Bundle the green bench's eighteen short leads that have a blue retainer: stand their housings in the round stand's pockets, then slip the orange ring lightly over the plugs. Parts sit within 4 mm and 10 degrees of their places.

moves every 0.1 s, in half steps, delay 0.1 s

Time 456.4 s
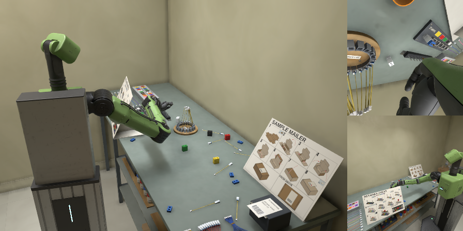C524 R498686708585500552460565565006t518532606i518562607m507543574r490540566e484680601

R501498502
hold
hold
B499500498
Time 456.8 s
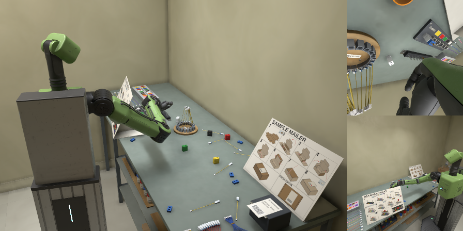C524 R498686709585500552461565565006t518532606i518562607m507543574r490540566e484679601

B496500491
B491500480
R502498496 B486500468
B481501458
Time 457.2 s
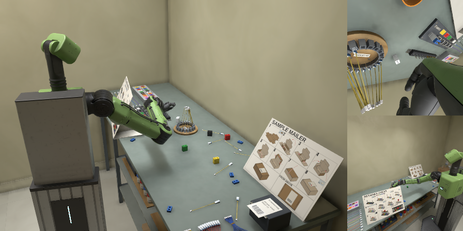C524 R504686702587500549463565566006t518532606i518562607m507543574r490540566e486679597

B477501448
R500500497 B474501441
B471502434
R500498497 B468502428
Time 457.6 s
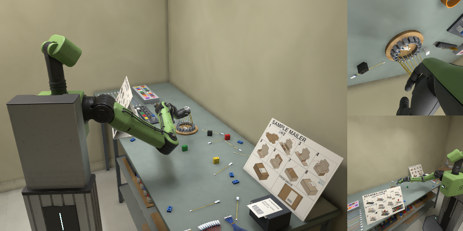C524 R525686676593500537472565570006t518532606i518562607m507543574r490540566e493679572

R501498496 B465502424
B464503421
B464503418
B464503420
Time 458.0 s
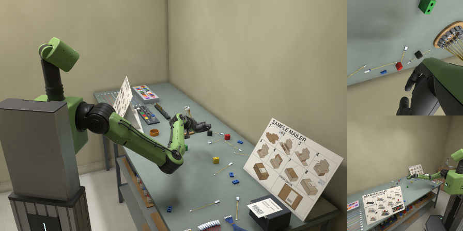C524 R555686619599500512491565575006t518532606i518562607m507543574r490540566e498679532

B464503422
B466503424
B468503429
B470502435
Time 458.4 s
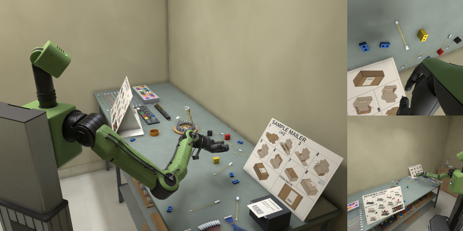C524 R569686562599500489509565575006t518532606i518562607m507543574r490540566e492679491

B473502442
R499498504 B477502449
B481501458
B485501469
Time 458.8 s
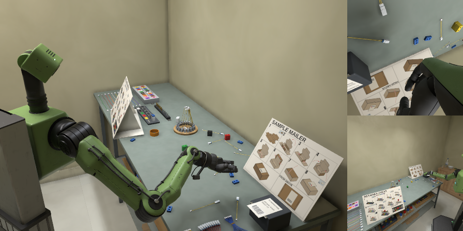C524 R570686520596500472521565573006t518532606i518562607m507543574r490540566e482679461

R499500504 B490501479
R500500504 B495501488
R501500506
R502500504
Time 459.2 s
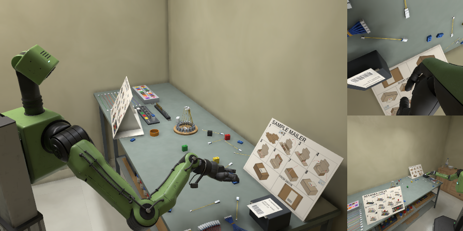C524 R568686507594500467525565572006t518532606i518562607m507543574r490540566e476679450

hold
hold
R502500496510508503500t500499500 B500500500
R509504493522516506500
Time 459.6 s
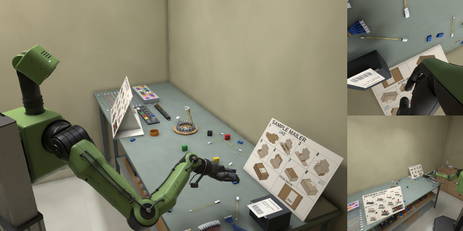C524 R568686507594500466525565572006t518532606i518562607m507543574r490540566e476679450

R511508491531524509500
R511510489537530511500
R511508489541534512500
R511508491541536512500
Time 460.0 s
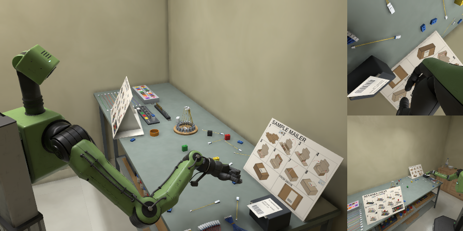C524 R571688505586517451536549580006t518531606i518562607m507543574r490540566e477680454

R509508493543536510500
R506508497543534510500
R504508498541534510500
R504508500541536510500
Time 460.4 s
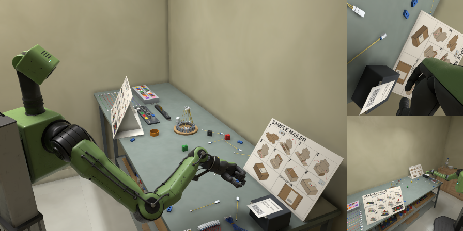C524 R572691503569541440554527580006t518531606i518562607m507543574r490540566e480680460

R504506502541536508500
R504506504541536508500
R503506506541538508500
R501504510542538506500
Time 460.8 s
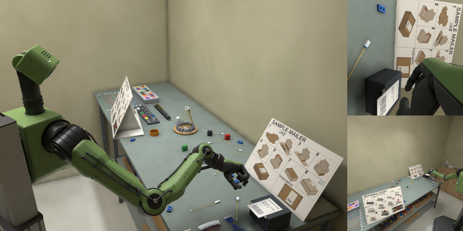C524 R572694504549563440574508567006t518531606i518562607m507543574r490540566e482679466

R501502512540538506500
R499502514540538506500
R501500516540538506500
R501500516538540505500
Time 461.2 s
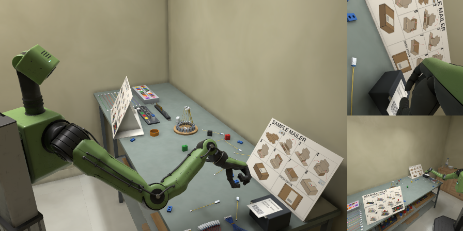C524 R571695507529582451590494544006t518531606i518562607m507543574r490540566e484678472

R498498518537540507500
R498498520538540505500
R498496520536540505500
R498494520534540505500
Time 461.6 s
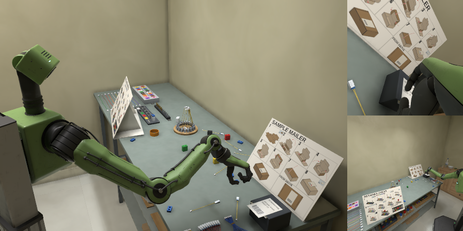C524 R571695512513594469599491513006t518531606i518562607m507543574r490540566e486676478

R498494518528534505500
R499494514522526504500
R499498508512514501500
hold
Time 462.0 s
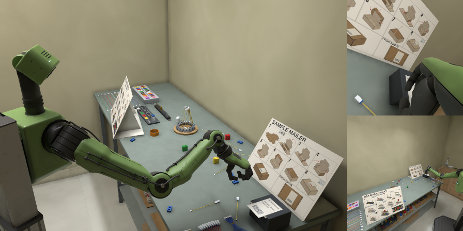C524 R570694515505599484599494490006t518531606i518562607m507543574r490540566e487673483

R500500500500500500500
hold
R500504502502500500500
R503528508506504499500
